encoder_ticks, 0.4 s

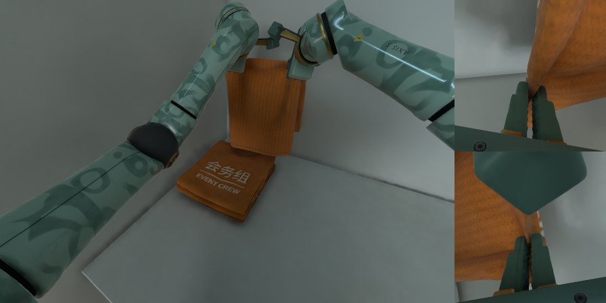R joints 115 -1 -77 49 -147 61 127, 778 49 416, 88 28 -37, 40 -6 91, 5. L joints 94 6 -29 62 29 -93 -41, 799 208 416, 90 21 -39, -41 7 -91, 7. Torso joints 237. Base. Head 20 36. Camera 194 30 507, 76 28 -58, 34 -94 0
3352,2034,1175,2604,377,2737,3490,5,3119,2118,1721,2751,2380,993,1585,7,237,0,0,2048,2277,2453

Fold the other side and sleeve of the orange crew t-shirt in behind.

3350,2056,1173,2637,370,2745,3500,4,3117,2110,1719,2753,2376,987,1593,7,237,2,4,2049,2277,2453
